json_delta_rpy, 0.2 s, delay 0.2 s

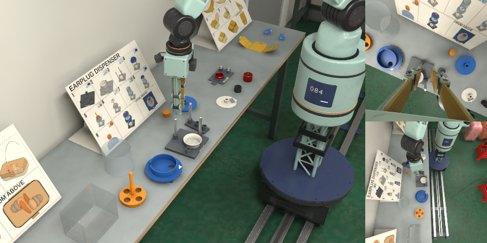R 670 -400 156, 1 -1 -100, -95 -30 0, 34. Base. Camera 1810 303 1141, -67 -40 -62, -52 86 0

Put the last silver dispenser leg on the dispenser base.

{"arm": {"position": {"x": -34.7, "y": -1.3, "z": -5.5}}}
